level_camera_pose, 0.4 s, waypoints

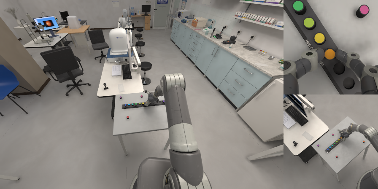R 58 855 719, -39 88 26, 48 -4 88, 20, tips 0 -24 175, 30 105 172, 0 19 178, -30 101 173. Camera 898, 0 72 70, 100 0 0
R515714430461588526548496588020t500500500i500500500m500500500r500500500

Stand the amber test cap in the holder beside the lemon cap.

R514714430461588527549495587020t500499500i500499500m500501500
